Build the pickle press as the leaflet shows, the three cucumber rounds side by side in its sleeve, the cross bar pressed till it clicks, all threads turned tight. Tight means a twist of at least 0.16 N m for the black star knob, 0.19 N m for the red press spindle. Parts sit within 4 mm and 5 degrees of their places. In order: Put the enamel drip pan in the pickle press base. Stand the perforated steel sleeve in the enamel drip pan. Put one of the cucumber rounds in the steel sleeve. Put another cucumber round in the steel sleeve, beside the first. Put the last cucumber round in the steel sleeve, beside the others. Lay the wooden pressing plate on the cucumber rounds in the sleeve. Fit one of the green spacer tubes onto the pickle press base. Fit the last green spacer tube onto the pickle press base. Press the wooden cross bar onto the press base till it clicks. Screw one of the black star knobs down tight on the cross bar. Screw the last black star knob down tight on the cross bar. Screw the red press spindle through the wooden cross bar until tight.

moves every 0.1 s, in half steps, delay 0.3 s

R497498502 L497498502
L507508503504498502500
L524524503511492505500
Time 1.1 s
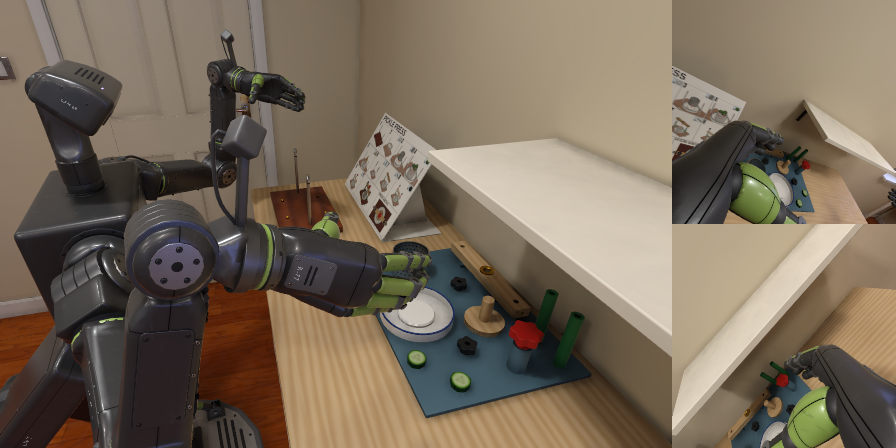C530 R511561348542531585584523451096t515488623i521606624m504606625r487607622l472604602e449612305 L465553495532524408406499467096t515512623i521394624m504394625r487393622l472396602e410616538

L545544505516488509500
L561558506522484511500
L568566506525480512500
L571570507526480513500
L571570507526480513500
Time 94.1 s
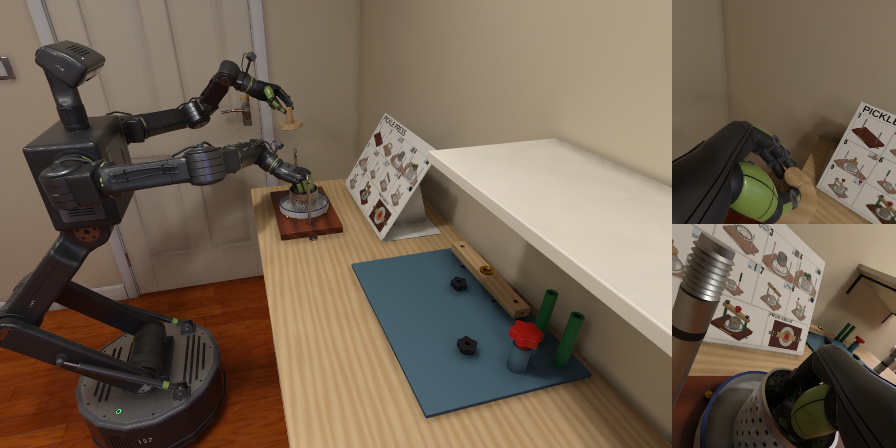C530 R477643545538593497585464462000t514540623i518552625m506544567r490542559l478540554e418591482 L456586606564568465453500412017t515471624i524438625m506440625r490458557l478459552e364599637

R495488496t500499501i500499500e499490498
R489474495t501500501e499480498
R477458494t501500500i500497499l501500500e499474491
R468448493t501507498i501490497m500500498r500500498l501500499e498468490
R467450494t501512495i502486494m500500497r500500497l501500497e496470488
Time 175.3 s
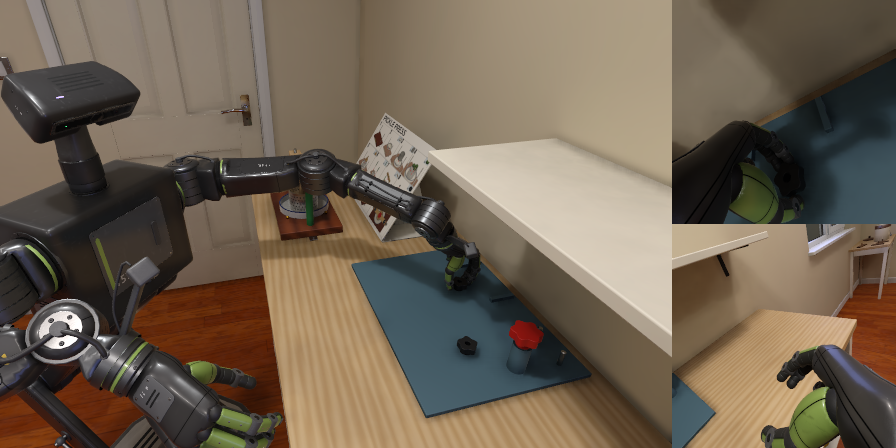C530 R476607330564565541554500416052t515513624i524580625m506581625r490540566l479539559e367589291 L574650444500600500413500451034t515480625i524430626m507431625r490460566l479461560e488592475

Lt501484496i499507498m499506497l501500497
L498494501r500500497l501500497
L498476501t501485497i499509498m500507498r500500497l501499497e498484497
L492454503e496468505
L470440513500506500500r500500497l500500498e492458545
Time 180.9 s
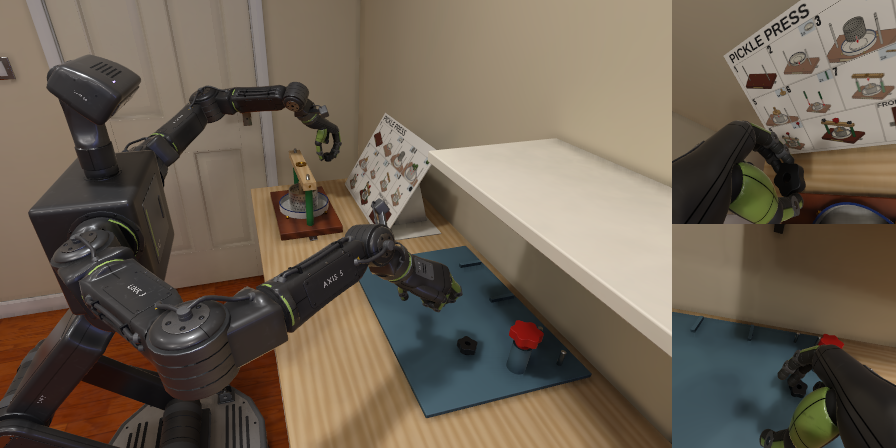C530 R544630403506594533600495496060t515509624i524584625m506584625r490540566l479539559e460588335 L493612559500600500426500433031t515478624i524432625m506433625r490458556l478458551e401573564

R552536481474486501500
R543528485478488500500
R529520489486492500500
R514508492492496499500
hold
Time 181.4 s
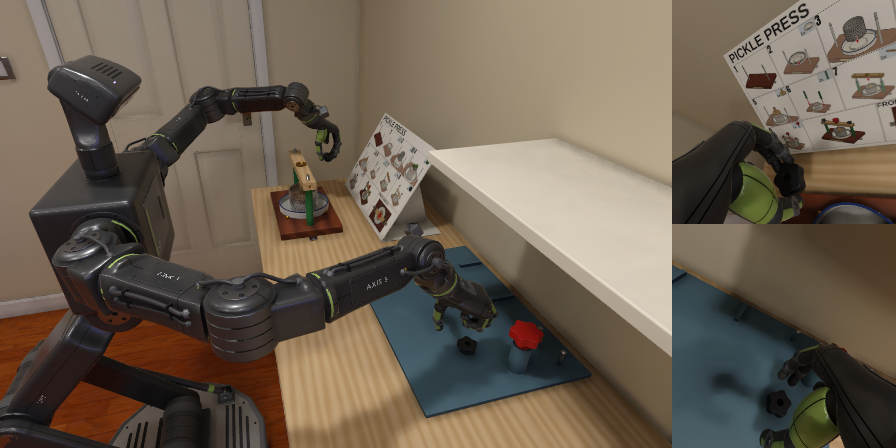C530 R560642397500600507599499512060t515509624i524584625m506584625r490540566l479539559e470590350 L493612559500600500426500433031t515478624i524432625m506433625r490458556l478458551e401573564

hold
hold
R498512497t500506500i500494500m500495500
R497528492
R497532492i500494500m500495500
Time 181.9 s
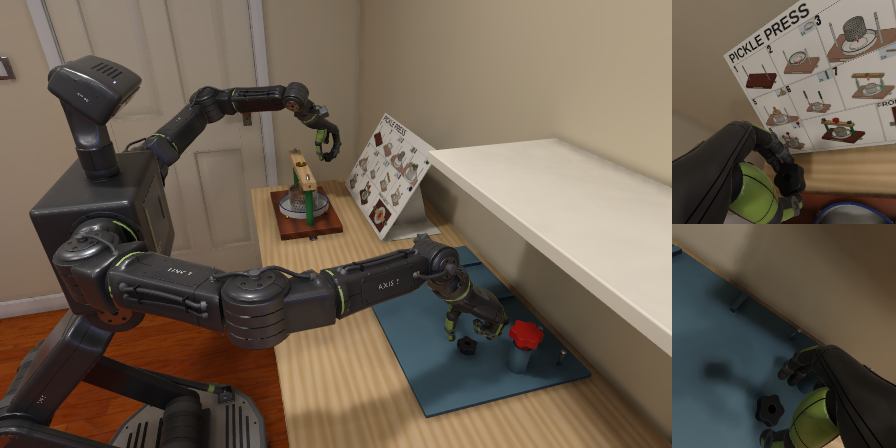C530 R565645395500600500599500516060t515509624i524584625m506584625r490540566l479539559e473592355 L493612559500600500426500433031t515478624i524432625m506433625r490458556l478458551e401573564

R498526497t500504500i500495500m500495500 Lt502485497r500499500
R499514498t500504500i500495500m500495500
R497504500t500504500i500496500m500495500
Rt500504500i500496500m500495500
Rt500504500i500496500m500495500
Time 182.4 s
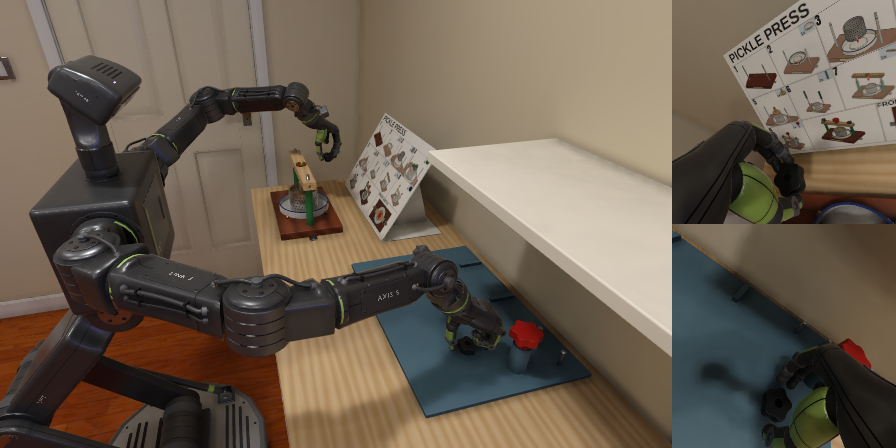C530 R565651394500600500599500516048t515515624i524577625m506579625r490540566l479539559e473595354 L493612559500600500426500433031t515478624i524432625m506433625r490458556l478458551e401573564

Rt500504500i500496500m500495500
Rt500505500i500496500m500495500
Rt499500500i500499500m500495500
Rt500501500m501500500
Rt500507498i499498499m500499499r500500499
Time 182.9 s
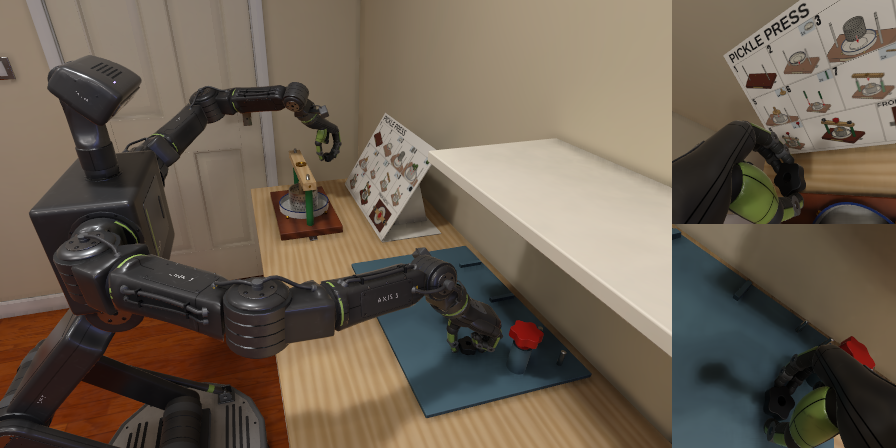C530 R565652394500600500599500516035t515521625i524571625m506571625r490540566l479539559e473595354 L493612559500600500426500433031t516478624i524432625m506433625r490457556l478458551e401573564

R497494500t501514497i499495499m500497498r500500497l500500498
R497474500t501514497m499495498l501500497e503484505
R493452505500496500500t501512498i499493499m500494498r500500497
R476440524500486500500r500500497l501501497
R457440543500478500500
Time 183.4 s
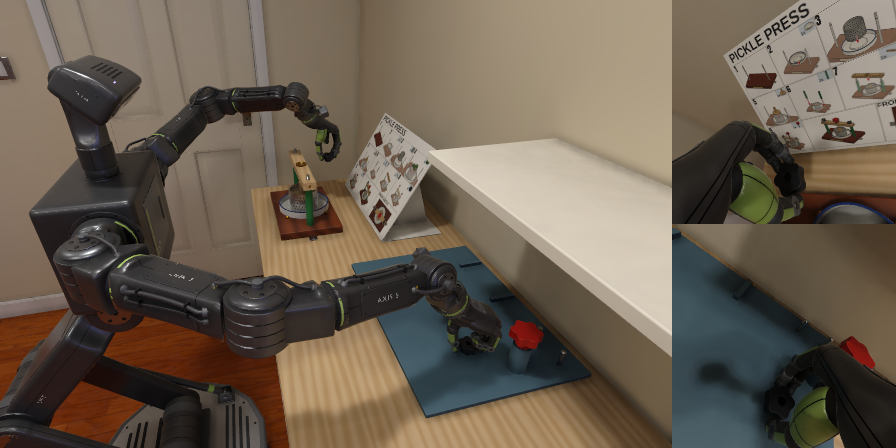C530 R565652394500600500599500516032t515523624i524570625m506569625r490540565l479539559e473595354 L493612559500600500426500433031t516478624i524432625m506433625r490457556l478458551e401573564

R444444556500470500500r500500497l500500498
R438450565500464500500t501513497i499493498m500494498r500500497l500500498
R435452567500462500500l500500498e494480492
R435454567500464500500r500501497l500501498e495478496
R436454566500464500500e500484503
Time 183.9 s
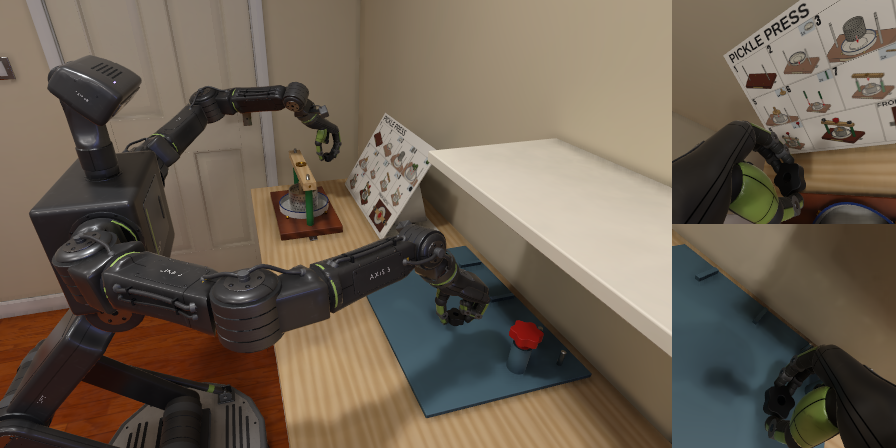C530 R557638402500600500595500531031t515523624i524570625m506569625r490540561l479539555e470588351 L493612559500600500426500433031t516478624i524432625m506433625r490457556l478458551e401573564

R435454567501462502500e500484507
R435452567503462500500
R435456565500464500500r500501499l500501499
R436454566500464500500
R440456561501466502500
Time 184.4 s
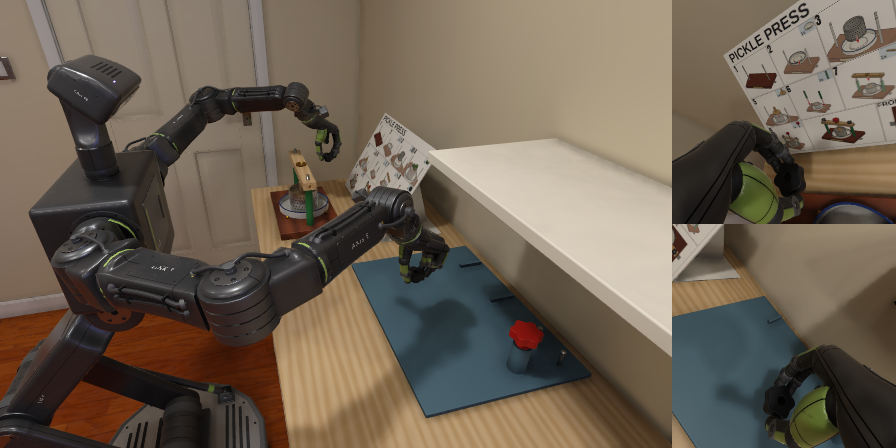C530 R539625421500600500578500562031t515523624i524570625m506568625r490541557l479540552e469583349 L493612559500600500426500433031t516478624i524432625m506433625r490457556l478458551e401573564

R449464550501474502500r499502499l500501500
R465476534500482500500 Lt500485497
R483486517500490500500
R492494503
R498498497
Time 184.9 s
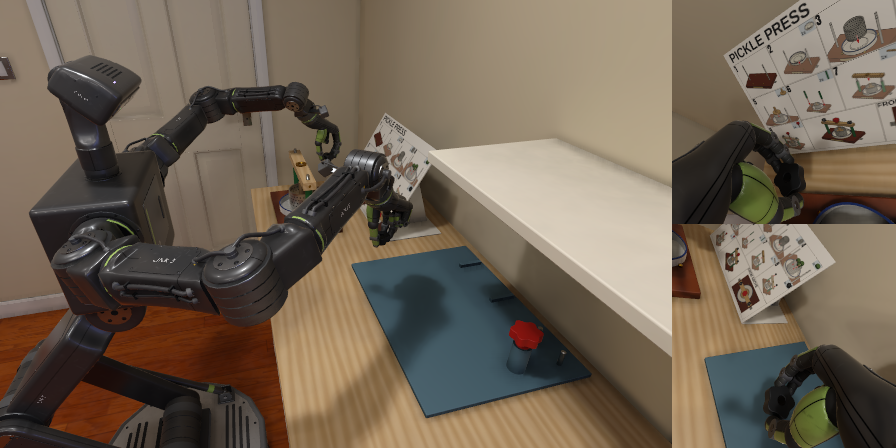C530 R522614439500600500554500584031t515523624i524570625m506568625r490543556l478542551e471579355 L493612559500600500426500433031t516478624i524432625m506433625r490457556l478458551e401573564

hold
hold
hold
hold
hold
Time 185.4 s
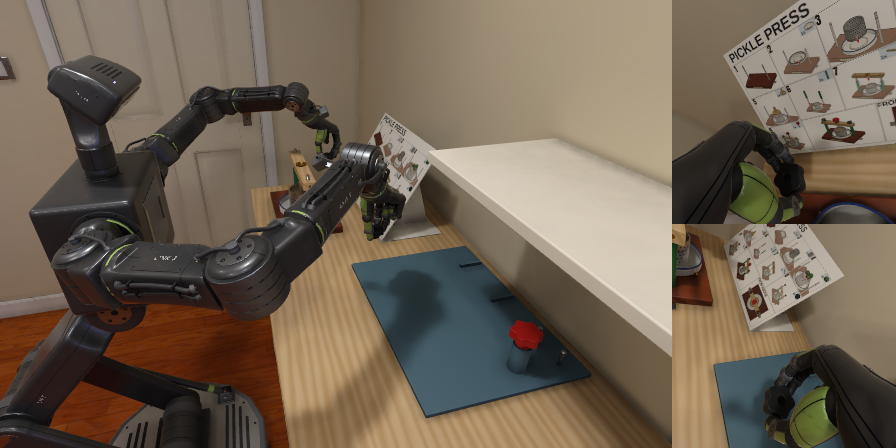C530 R521613440500600499551500586031t515523624i524570625m506568625r490543556l478542551e471579355 L493612559500600500426500433031t515478624i524432625m506433625r490457556l478458551e401573564

R499498496
Re500498500
R499498498
hold
B499504500
B497514500
B494528501
B491540502
